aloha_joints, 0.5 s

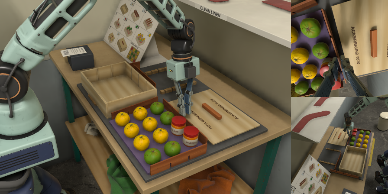R joints 16 42 22 95 -35 51 -65, 557 -57 83, 0 -20 -98, 100 0 0, 10. Torso joints 371. Base. Camera 3 -767 700, 41 74 -54, 87 -49 0
[0.277, 0.729, 0.384, 1.665, -0.604, 0.887, -1.141, 0.07, 0.371, 0.000, 0.000, 0.000]

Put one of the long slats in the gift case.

[0.259, 0.761, 0.362, 1.687, -0.628, 0.836, -1.105, 0.07, 0.371, 0.000, 0.000, 0.000]
